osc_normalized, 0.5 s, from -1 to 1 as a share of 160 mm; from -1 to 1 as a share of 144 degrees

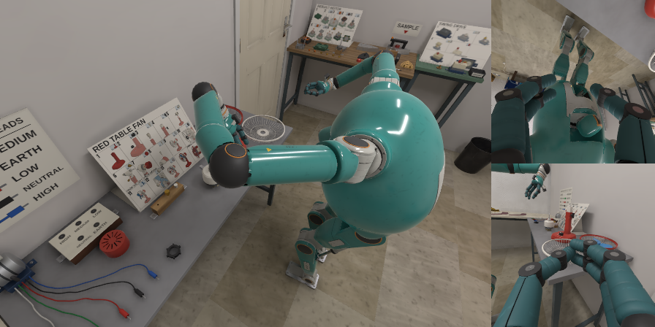R 384 -459 171, 46 89 3, 87 -46 18, 0, tips 0 -5 144, 12 4 146, -12 3 146. L 390 216 256, -46 -25 -85, 47 -88 1, 47, tips 0 33 145, 12 -31 147, -12 -32 147. Base. Camera 88 746 796, 34 -61 -71, -86 -51 2

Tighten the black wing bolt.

[0.289, 0.547, 0.001, -0.058, -0.256, 0.053, 0.32, 0.000, -0.166, 0.007, 0.000, 0.166, 0.006, 0.000, 0.171, 0.004, 0.343, -0.197, -0.097, -0.106, -0.193, -0.148, 0.11, 0.000, 0.013, 0.000, 0.000, -0.006, 0.000, 0.000, -0.013, 0.000, 0.000, 0.000, 0.000]
